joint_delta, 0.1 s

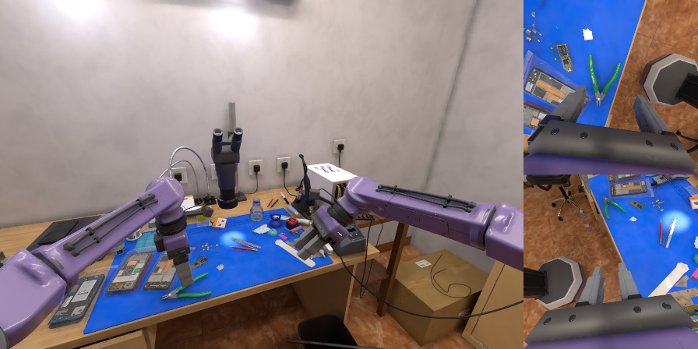R joints 151 54 24 88 5 -78 125, 547 -287 138, 17 66 -74, 98 -22 3, 28. L joints 113 -2 63 39 -15 -108 166, 623 10 103, 0 -10 -100, -100 -9 1, 86. Torso joints 515. Camera 138 -31 520, 89 -31 -34, -33 -94 0

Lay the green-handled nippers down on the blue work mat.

R500499500499500500500500 L509502509502508482513500
